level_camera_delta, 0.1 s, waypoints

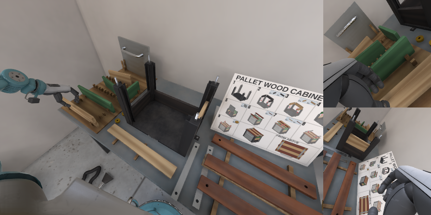R 573 223 33, 0 100 0, -49 0 87, 19, tips 17 23 106, 17 71 107, 6 44 74. L -468 454 432, -1 100 0, -53 0 -85, 25, tips 15 -27 124, 24 -67 126, 7 -67 125. Base. Head 20 49. Camera 562, 0 75 66, 100 0 0

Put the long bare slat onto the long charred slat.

R500499500500500500499t500500501i500500500m500500499 L501522499500500500499t500500500i500500499m500500500 B500500500 E495501
